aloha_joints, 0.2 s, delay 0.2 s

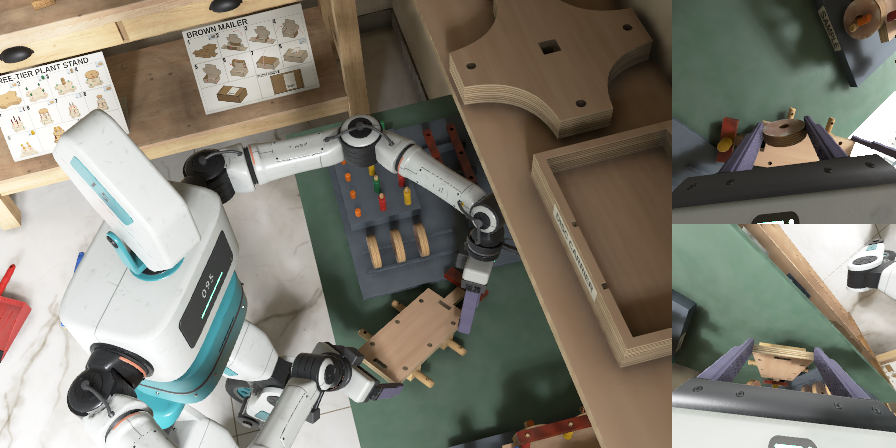R joints 100 29 -109 116 -103 45 -152, 425 31 86, 22 47 -86, -91 42 0, 110. L joints 91 32 -95 58 -67 84 22, 581 196 97, -8 -33 -94, -1 -94 33, 74. Torso joints 286. Base. Camera 735 -601 1587, -27 52 -81, 95 30 -12
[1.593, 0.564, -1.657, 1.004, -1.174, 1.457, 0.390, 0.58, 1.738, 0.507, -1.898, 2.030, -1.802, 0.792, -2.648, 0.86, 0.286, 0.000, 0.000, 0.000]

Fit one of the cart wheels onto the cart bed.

[1.521, 0.349, -1.576, 0.813, -1.104, 1.472, 0.187, 0.49, 1.738, 0.509, -1.897, 2.033, -1.805, 0.791, -2.645, 0.78, 0.287, 0.000, 0.000, 0.000]
